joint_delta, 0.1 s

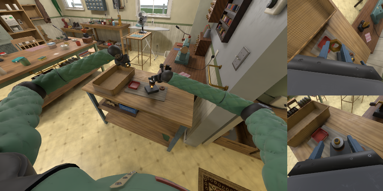R joints 63 35 -74 107 31 -51 -134, 866 19 991, 70 46 -55, 55 -84 0, 75. L joints 67 51 -63 105 -125 68 67, 900 258 1073, 62 -17 -77, 15 -93 33, 35. Torso joints 726. Base. Camera 146 14 1487, 69 9 -71, 13 -99 0

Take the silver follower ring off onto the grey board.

R501498499496502501499500 L479546514518470417500465 B500500500
